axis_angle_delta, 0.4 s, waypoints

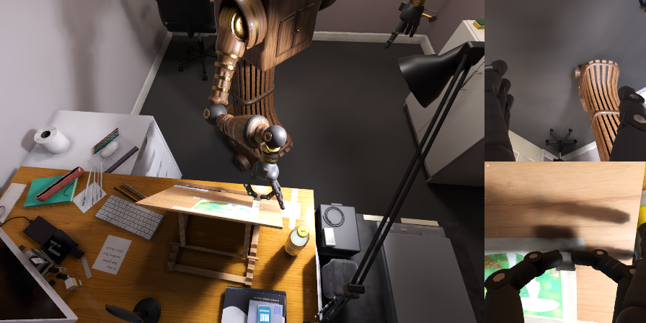R 562 -550 915, 32 -57 -76, 80 59 -10, 9, tips 0 -12 131, 23 87 140, 0 14 130, -23 92 138. L 435 370 1085, 0 0 -100, 0 -100 0, 126, tips 0 76 145, 23 -74 147, 0 -74 147, -23 -74 147. Camera 819 -799 1752, -42 31 -85, 63 78 -3

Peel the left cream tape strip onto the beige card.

right position: -0.8 1.0 2.2; rotation: 0.92 0.18 0.34 5.7; gripper: 0.0; thumb: 0.0 0.7 -0.5; index: 0.0 -0.7 0.3; middle: 0.0 -0.6 -0.3; ring: 0.0 -0.6 0.4
left position: 0.0 0.0 -0.1; rotation: -0.63 -0.60 0.50 0.1
